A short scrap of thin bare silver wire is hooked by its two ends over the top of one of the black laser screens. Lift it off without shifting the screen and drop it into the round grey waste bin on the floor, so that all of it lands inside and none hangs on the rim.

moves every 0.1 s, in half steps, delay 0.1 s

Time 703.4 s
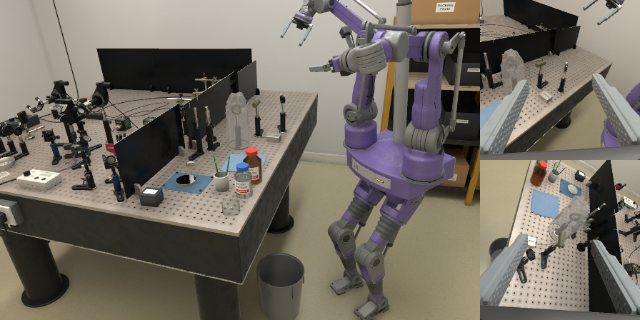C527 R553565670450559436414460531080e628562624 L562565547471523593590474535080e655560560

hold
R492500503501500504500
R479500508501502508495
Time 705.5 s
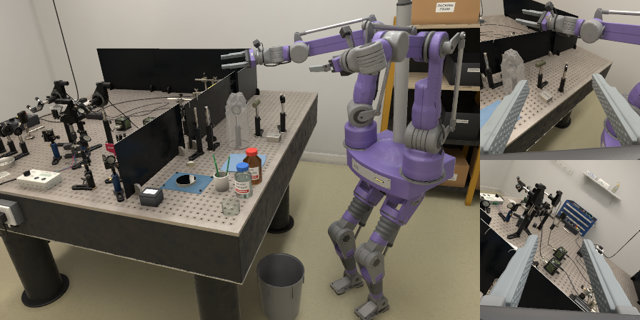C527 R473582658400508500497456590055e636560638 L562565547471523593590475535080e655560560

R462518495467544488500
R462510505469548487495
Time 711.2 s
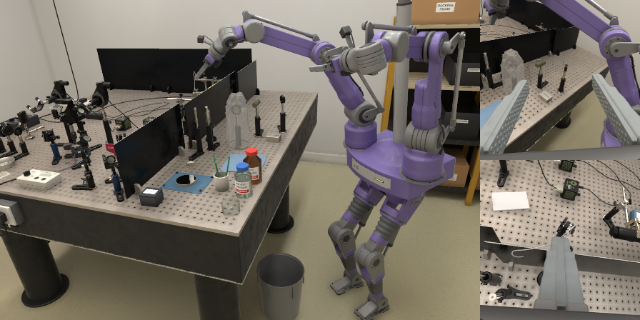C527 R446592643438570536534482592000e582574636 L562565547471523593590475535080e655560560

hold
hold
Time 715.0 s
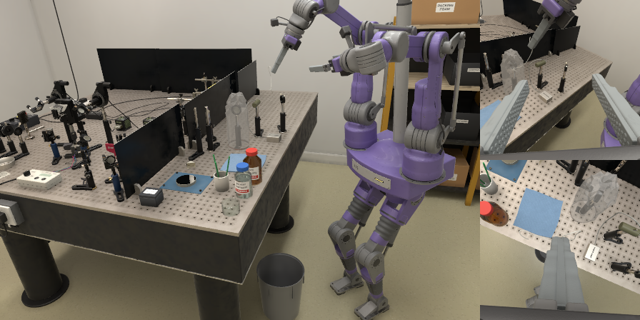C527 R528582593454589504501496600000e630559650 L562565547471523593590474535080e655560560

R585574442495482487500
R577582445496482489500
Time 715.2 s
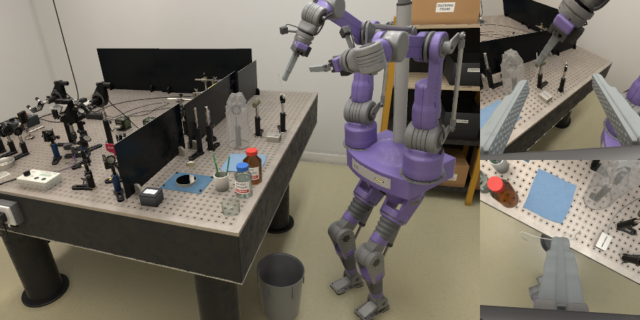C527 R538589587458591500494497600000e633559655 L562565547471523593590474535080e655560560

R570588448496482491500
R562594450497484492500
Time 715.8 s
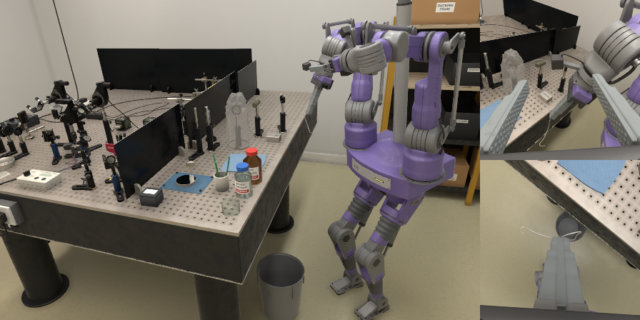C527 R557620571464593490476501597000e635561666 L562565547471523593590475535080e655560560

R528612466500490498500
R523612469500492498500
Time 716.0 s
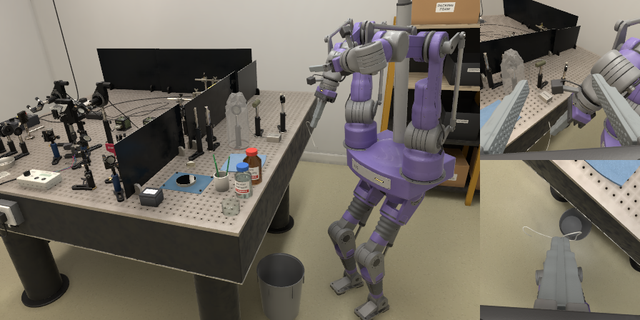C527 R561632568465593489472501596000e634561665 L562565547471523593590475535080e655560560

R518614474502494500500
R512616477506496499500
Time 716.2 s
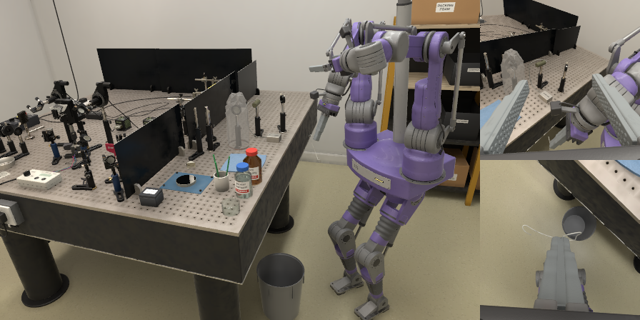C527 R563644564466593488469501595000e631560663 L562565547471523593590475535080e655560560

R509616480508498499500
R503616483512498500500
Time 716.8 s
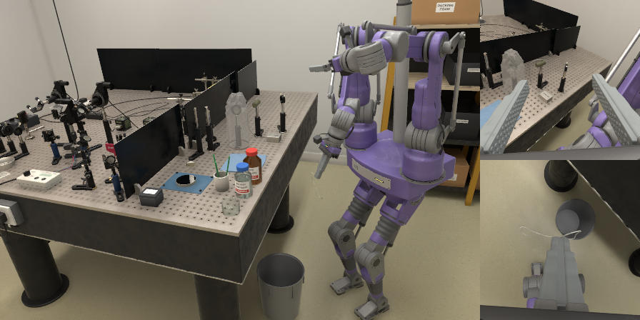C527 R564683560465594499468489594000e616561635 L562565547471523593590475535080e655560560

R488618500518506501500
R485616505518508501500
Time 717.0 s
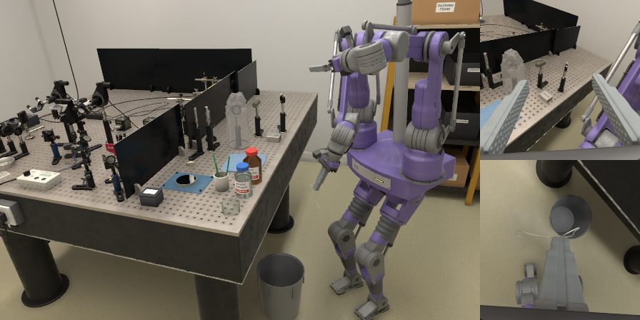C527 R563696559464593506470482594000e610566621 L562565547471523593590475535080e655560560

R481614508519508503500
R478614512519510503500
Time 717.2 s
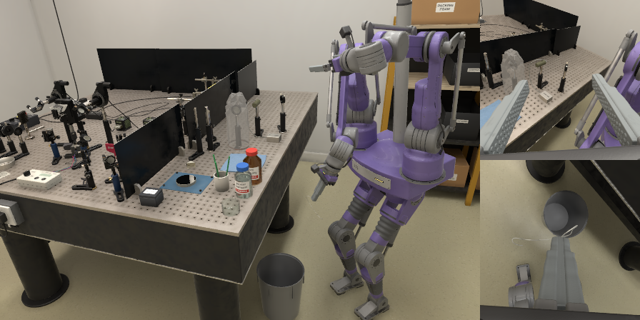C527 R561708560464592514472475593000e604573607 L562565547471523593590475535080e655560560

R475614517519512503500
R472614524519512503500
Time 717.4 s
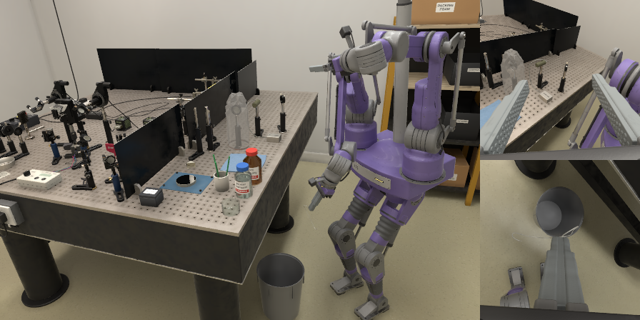C527 R558721561463590521476469592000e599583596 L562565547471523593590475535080e655560560

R469612528518514501500
R465608533516516501500
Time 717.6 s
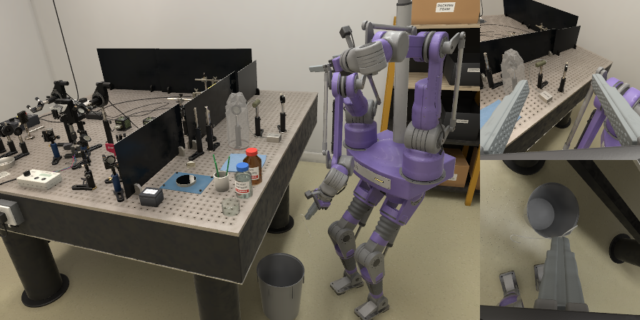C527 R555733564463588529481462591000e594595587 L562565547471523593590475535080e655560560

R461604540514518501500
R458598548514518501500
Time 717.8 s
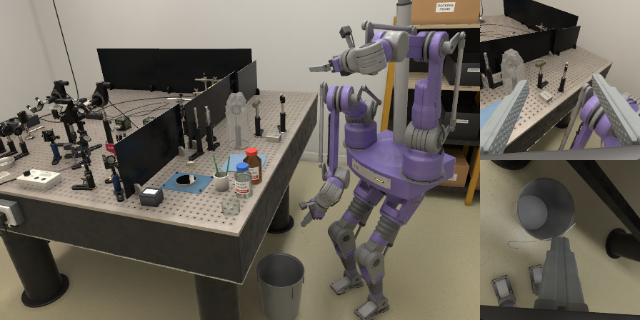C527 R551745568465586537487457589000e589607582 L562565547471523593590475535080e655560560

R455594555513520502500
R454584557508520501500
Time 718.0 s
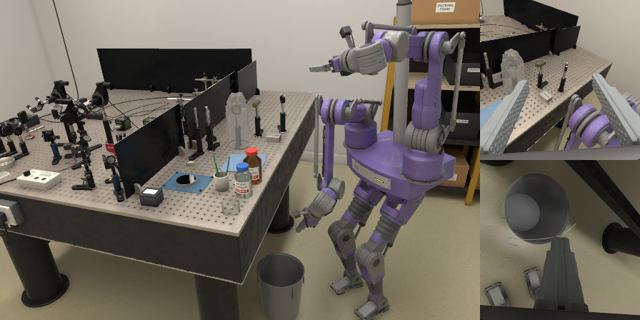C527 R546755574467584543493452587000e584619579 L562565547471523593590475535080e655560560

R454572559506520501500
R457556555504518501500
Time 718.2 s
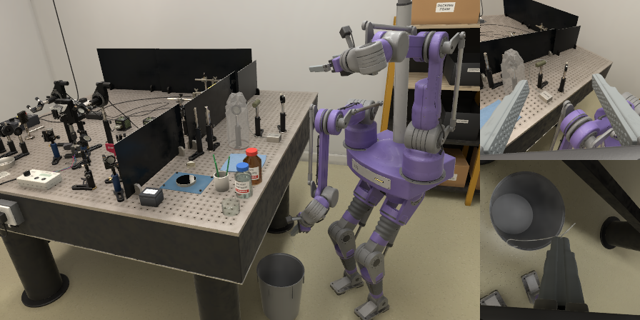C527 R541764580471583548500450586000e579629580 L562565547471523593590475535080e655560560

R462544550502514502500
R469532542502512502500
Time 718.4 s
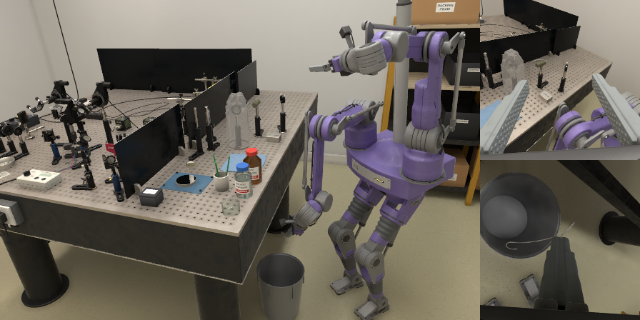C527 R537770586473582551506448585000e574636582 L562565547471523593590475535080e655560560

R474522533502510500500
R482514524500506500500
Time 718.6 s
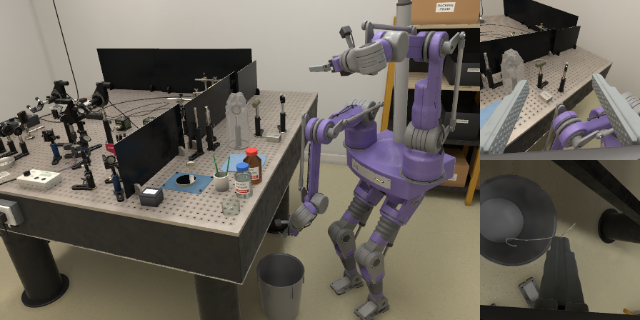C527 R534773590475581553510448585000e571640585 L562565547471523593590475535080e655560560

R490508514500504500500
hold
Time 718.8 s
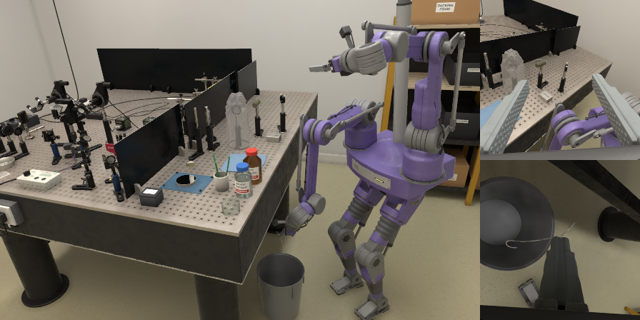C527 R532774592476581553511448584000e569642586 L562565547471523593590474535080e655560560

R498500500
hold
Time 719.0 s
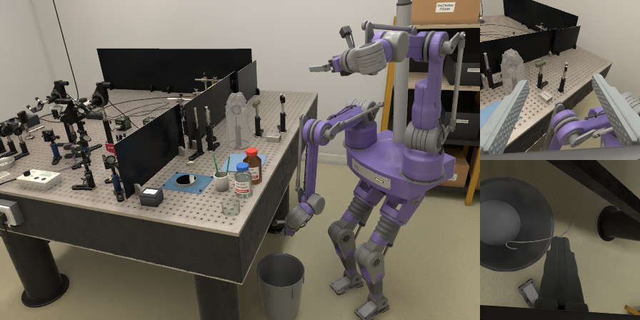C527 R532774593477581554512447584000e569642587 L562565547471523593590475535080e655560560

hold
hold
R502502502 L500502500
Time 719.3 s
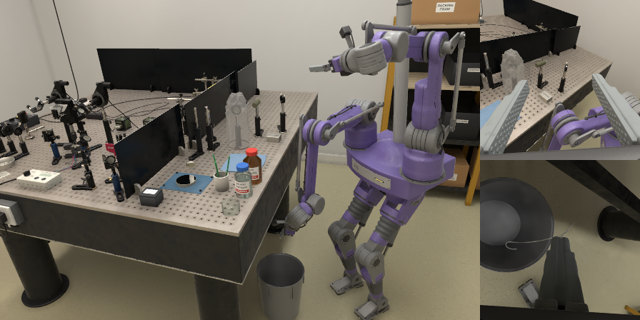C527 R532774593477581554512447584000e569642587 L562565547471523593590474535080e655560560

R502510502e502510502 L500510500e500510500
R504522501e507520505 L500522500e500524500
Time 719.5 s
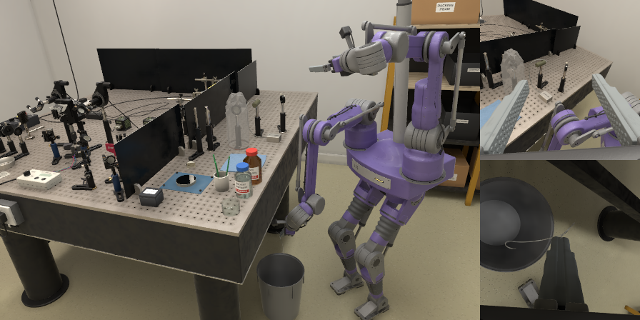C527 R532775593477581554512447584000e569642587 L562565547471523593590474535080e655560560

R504530501e510530508 L502530502e500536498
R502534502e510534508 L504534501e500544498
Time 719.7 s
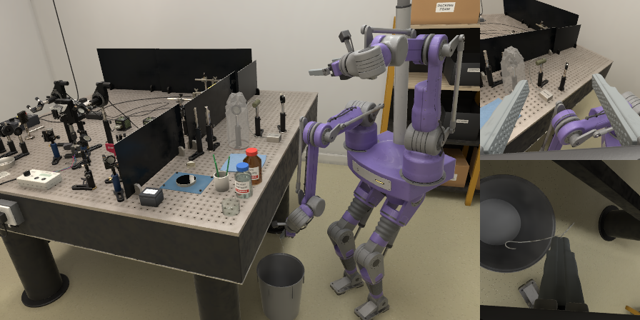C527 R533778593477581554512447584000e570645587 L562569547471523593590474535080e655562560

R500544500e508544509 L500544500e500548498
R498552498e507552507 L498552498e500546498
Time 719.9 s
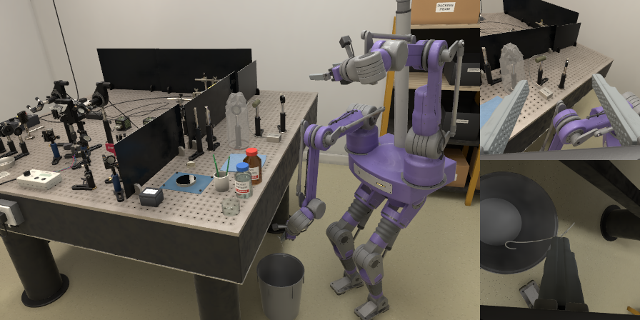C527 R533782593477581554512447584000e571649588 L563573547471523593590475535080e655567560

R498550498e505548507 L498548500e500544500
R498542500e505542505 L500542500e500540500
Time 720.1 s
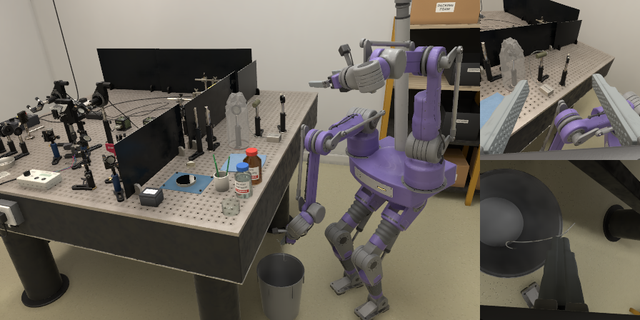C527 R533788593477581554512447584000e571654589 L562579547471523593590474535080e655572560

R498538500e505538505 L500540500e500540498
R498540500e503540504 L500540500e500540498
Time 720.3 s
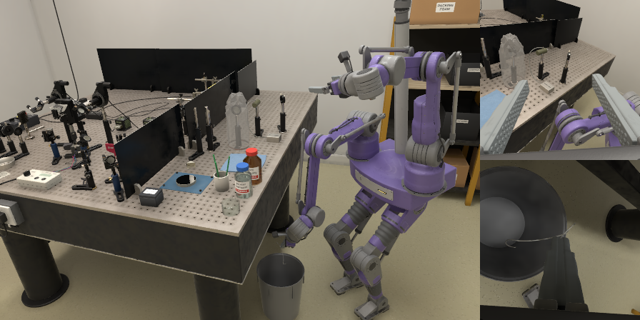C527 R532792593477581554512447584000e572659589 L562583547471523593590474535080e655576560

R498540498e503540504 L500538500e500540498
R498540498e503540504 L500540500e498540500
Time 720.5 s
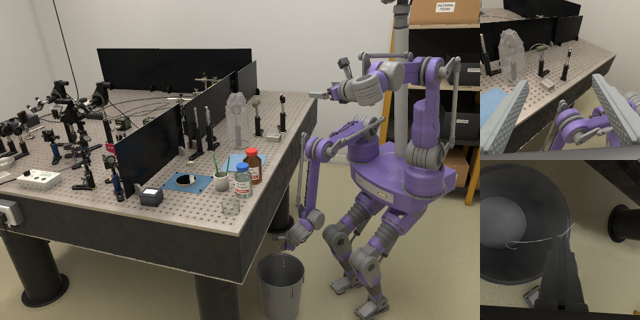C527 R532797593477581554512447584000e572663590 L562587547471523593590475535080e655581560

R500542500e502542502 L500544498e498540500
R500542500e500542502 L498542498e498542498
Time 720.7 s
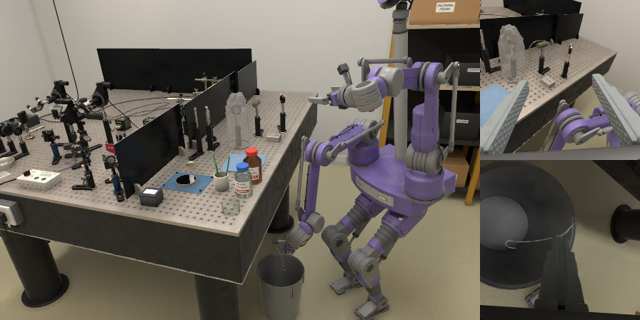C527 R532801593477581554512447584000e573668590 L562592547471523593590475535080e655585560

R500544500e500542502 L498542500e498542500
R500542500e500540502 L500542500e498540500
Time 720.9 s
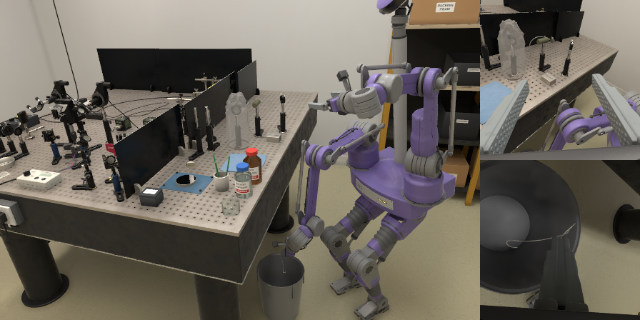C527 R532806593477581554512447584000e573672590 L562596547471523593590474535080e655589560

R498542500e498540500 L500542500e498540500
R498540500e498538500 L500540500e498542500
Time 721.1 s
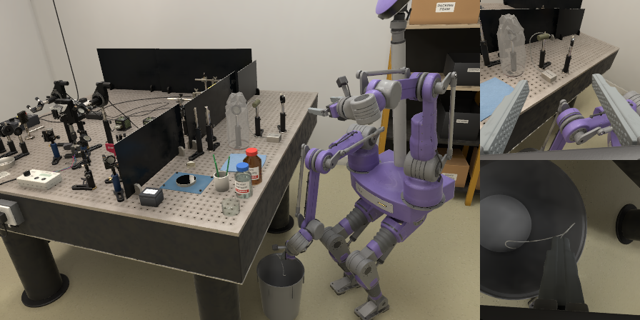C527 R532811593477581554512447584000e573677591 L562601547471523593590474535080e655594560

R500540500e498538500 L498542500e496544501
R500542500e498540498 L498542500e496546501
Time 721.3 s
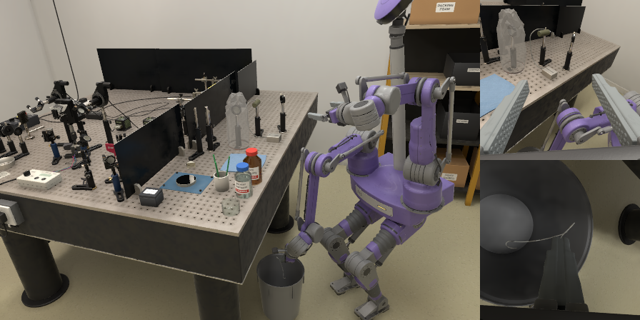C527 R532815593477581554512447584000e572681591 L562605547471523593590474535080e655598560

R500544498e496542499 L500544498e496546501
R500544498e496542499 L500544498e496546501
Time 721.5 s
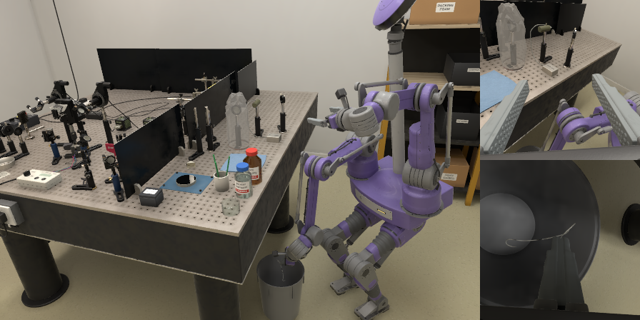C527 R532820593477581554512447584000e572685591 L562610547471523593590475535080e654603560

R500542500e496538499 L500542500e496546501
R498540500e494538499 L500540502e496544503
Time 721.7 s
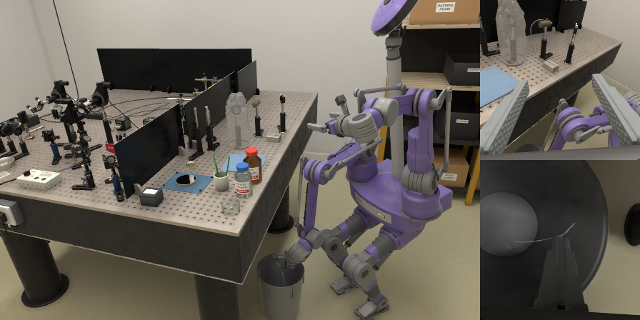C527 R532824593477581554512447584000e572690590 L562615547471523593590475535080e654608560

R498538500e493536497 L500538502e496544503
R500536500e493534497 L500536500e496544503
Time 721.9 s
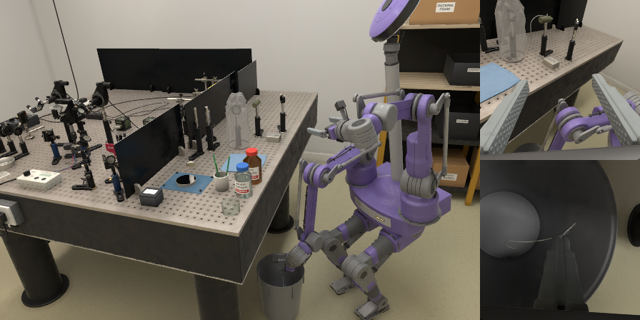C527 R532829593477581554512447584000e571694590 L562619547471523593590474535080e653613560

R500530500e493528497 L502530500e494542501
R500522500e495520497 L502522500e496536501
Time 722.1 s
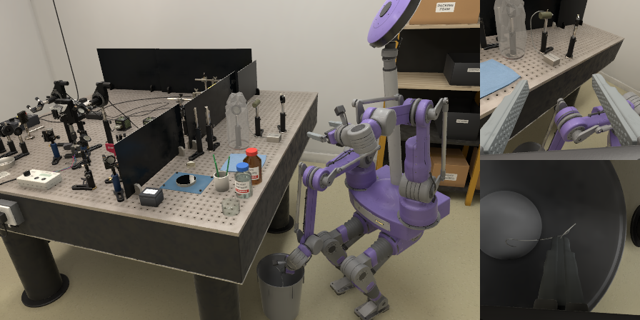C527 R532832593477581554512447584000e570698590 L562623547471523593590475535080e653618561

R500514500 L502514500e498522500
hold
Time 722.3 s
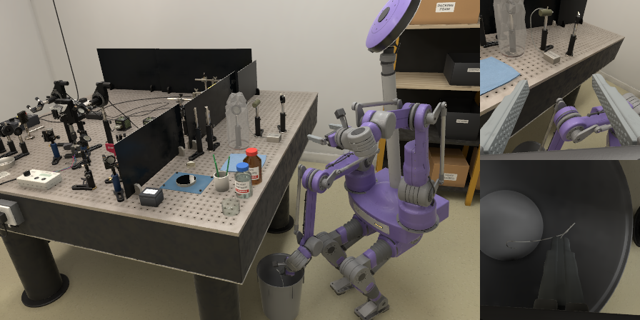C527 R532834593477581554512447584000e570700590 L562625547471523593590475535080e653622561

R500502500 L500502502
hold
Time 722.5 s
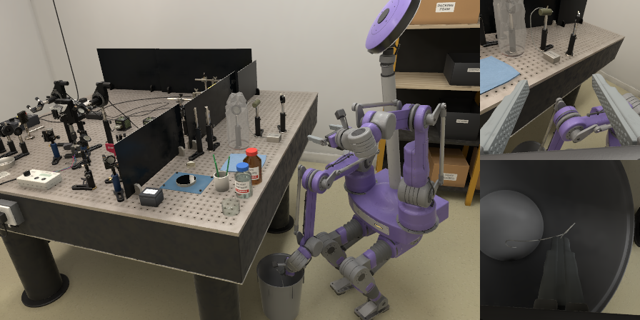C527 R532834593477581554512447584000e570700590 L562625547471523593590475535080e652623561

hold
hold
hold
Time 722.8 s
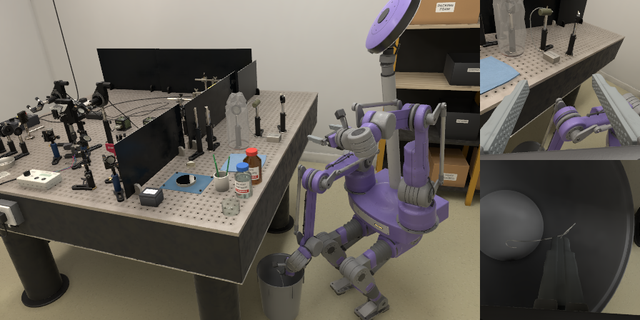C527 R532835593477581554512447584000e570700590 L562625547471523593590475535080e653623561

hold
R500500500500500500525
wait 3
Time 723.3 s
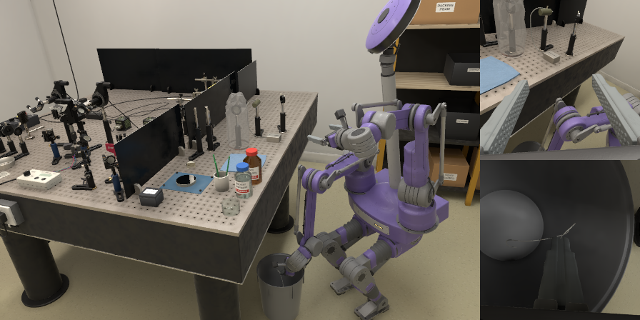C527 R532834593477581554512447584001e570700590 L562625547471523593590475535080e653623561

hold
hold
